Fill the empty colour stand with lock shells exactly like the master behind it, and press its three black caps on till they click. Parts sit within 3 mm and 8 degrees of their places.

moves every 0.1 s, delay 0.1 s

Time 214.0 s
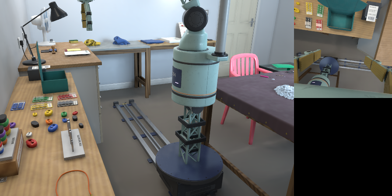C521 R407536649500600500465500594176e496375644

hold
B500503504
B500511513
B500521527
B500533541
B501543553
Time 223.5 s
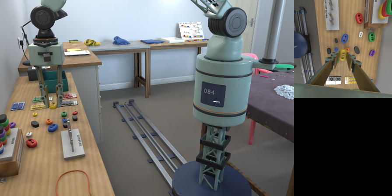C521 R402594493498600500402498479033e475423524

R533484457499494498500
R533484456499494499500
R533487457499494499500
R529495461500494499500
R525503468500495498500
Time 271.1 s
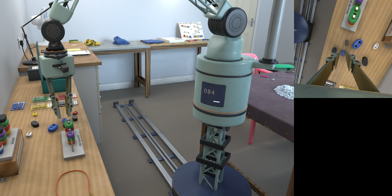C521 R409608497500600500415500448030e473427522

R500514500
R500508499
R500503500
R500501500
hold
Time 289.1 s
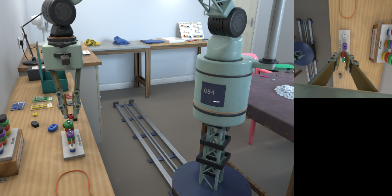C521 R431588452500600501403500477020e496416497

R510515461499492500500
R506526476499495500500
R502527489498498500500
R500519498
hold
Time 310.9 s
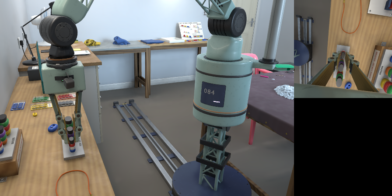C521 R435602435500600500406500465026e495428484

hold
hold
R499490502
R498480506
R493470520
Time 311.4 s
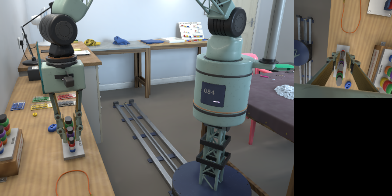C521 R435599435500600500406500465027e495427485

R487469534500500500473
R483474546
R482485550
R483502544
R486515534
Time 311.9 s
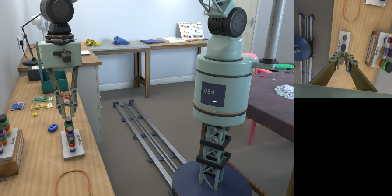C521 R428587455500600499406499465010e495416499

R493521519
R497520508
R500515501
R501512500
R501511500
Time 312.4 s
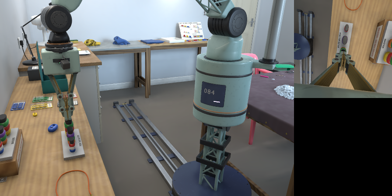C521 R425595463500600500406500465000e489420503

R501513500
R501514500
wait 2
R500506500
R500498500
R501489499
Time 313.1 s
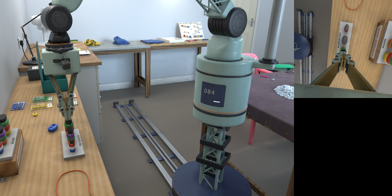C521 R425595463500600500406500465000e489420503

R502481494
R508480479
R513486465
R514504465
R509522474
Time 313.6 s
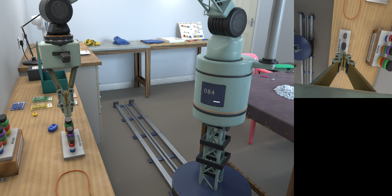C521 R429588453500600500406500465000e494416500

R504529486
R502523495
R500514500
R500511501
R500511501
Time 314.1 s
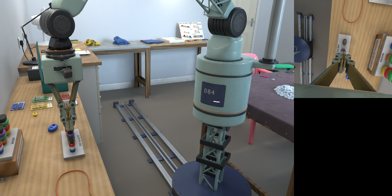C521 R431598447500600500406500465000e492423493

R500513501
R500514500
hold
hold
R500506500
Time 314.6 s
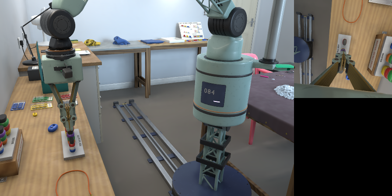C521 R431598447500600500406500465000e492424493

R500498500
R500490499
R502482496
R507480482
R512485469
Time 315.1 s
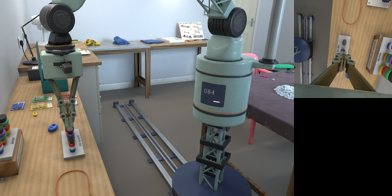C521 R431593446500600500406500465000e494421494

R511504468
R508523478
R503529489
R502522496
R500513500
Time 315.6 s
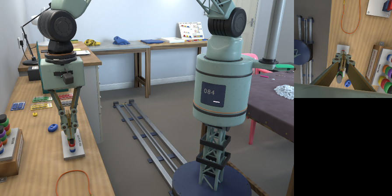C521 R435599434500600501406500465000e496426485

R500512501
R500511501
R500513501
R500514501
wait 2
R500506500
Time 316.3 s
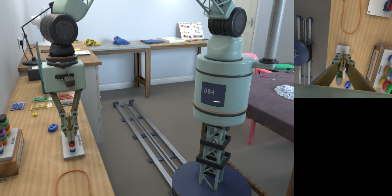C521 R436600434500600500406500465000e495427484

R500499500
R500492500
R500483500500500500540
R501469501500500500540
R504459502500500500540
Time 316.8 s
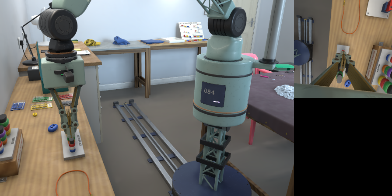C521 R436596434500600500406500465000e496425485

R516457507500500500540
R528465512500500499540
R538476517501500499540
R542483519501500499540
R539490517501500499538
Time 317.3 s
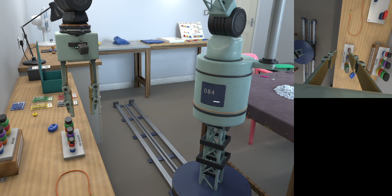C521 R448578440499600499406499465060e508408493

R532493515
R522497511
R514498506
R507500503
hold
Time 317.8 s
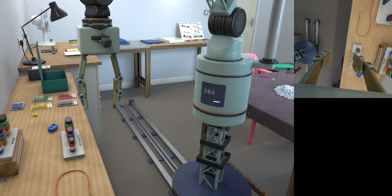C521 R461575446499600499406499465090e517399497

hold
hold
hold
hold
hold
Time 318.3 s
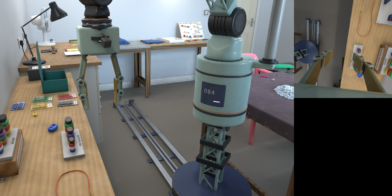C521 R461575446500600500406500465090e517399497

hold
hold
hold
hold
hold
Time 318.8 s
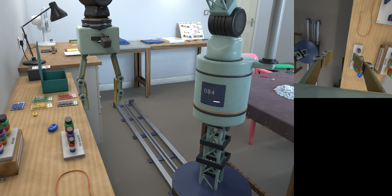C521 R461575446500600500406500465090e517399497

done
